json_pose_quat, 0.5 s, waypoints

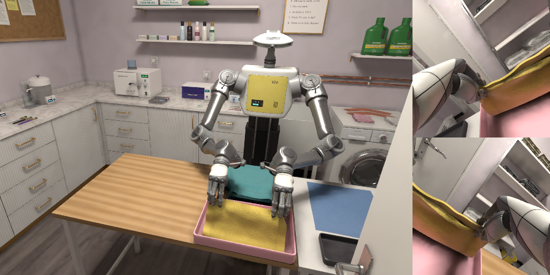R 831 -126 131, 49 -1 -87, 87 -1 49, 0, tips 16 38 134, 27 55 136, 2 53 135, -12 50 131. L 833 90 131, 49 0 -87, -87 0 -49, 2, tips 17 -44 134, 28 -59 137, 7 -65 132, -11 -52 130. Base. Camera 1594 13 730, -89 -22 -40, -25 97 2
{"right": {"position": [0.831, -0.126, 0.131], "rotation": [0.180, 0.687, 0.682, 0.177], "gripper": 0.000, "thumb": [0.016, 0.038, 0.134], "index": [0.027, 0.055, 0.136], "middle": [0.002, 0.053, 0.135], "ring": [-0.012, 0.050, 0.131]}, "left": {"position": [0.833, 0.090, 0.131], "rotation": [0.177, -0.684, 0.685, -0.178], "gripper": 0.002, "thumb": [0.017, -0.044, 0.134], "index": [0.028, -0.059, 0.137], "middle": [0.007, -0.065, 0.132], "ring": [-0.011, -0.052, 0.130]}, "base": [0.000, 0.000, 0.000]}

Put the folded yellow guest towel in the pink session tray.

{"right": {"position": [0.785, -0.127, 0.086], "rotation": [0.191, 0.684, 0.679, 0.186], "thumb": [0.021, 0.079, 0.113], "index": [0.018, 0.029, 0.123], "middle": [0.006, 0.041, 0.128], "ring": [-0.011, 0.052, 0.132]}, "left": {"position": [0.787, 0.090, 0.085], "rotation": [0.189, -0.679, 0.683, -0.193], "gripper": 0.000, "thumb": [0.022, -0.082, 0.113], "index": [0.018, -0.029, 0.123], "middle": [0.006, -0.063, 0.132], "ring": [-0.011, -0.051, 0.129]}}
